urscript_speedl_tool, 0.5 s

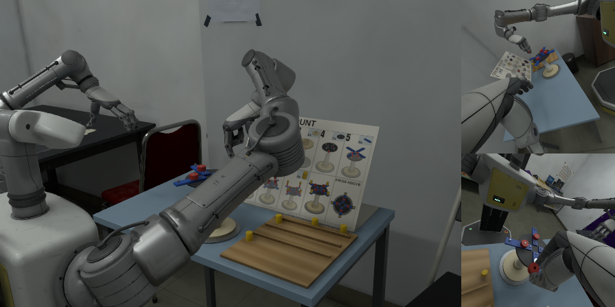R 9 398 1186, 0 100 1, -100 1 -8, 7, tips 16 35 134, 16 68 136, 7 48 68, -11 46 61. L -412 377 1430, 0 100 0, -93 0 38, 104, tips 6 35 118, 25 -136 118, 7 -137 118, -12 -138 114. Base. Camera 611, -1 31 95, 100 5 0

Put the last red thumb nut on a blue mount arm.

speedl(in_tool([-0.026, 0.075, 0.017, -0.02, 0.00, -0.11]), a=5) # right
rq_move(255) # right
set_thumb([0.000, -0.018, 0.004]) # right
set_index([-0.001, 0.016, 0.004]) # right
set_middle([0.000, 0.000, 0.001]) # right
set_ring([0.000, 0.000, 0.000]) # right
speedl(in_tool([0.000, -0.001, 0.000, 0.00, 0.00, 0.00]), a=5) # left
rq_move(0) # left
set_thumb([0.000, 0.000, 0.000]) # left
set_index([0.000, 0.000, 0.000]) # left
set_middle([0.000, 0.000, 0.000]) # left
set_ring([0.000, 0.000, 0.000]) # left
set_base([0.000, 0.000, 0.000])
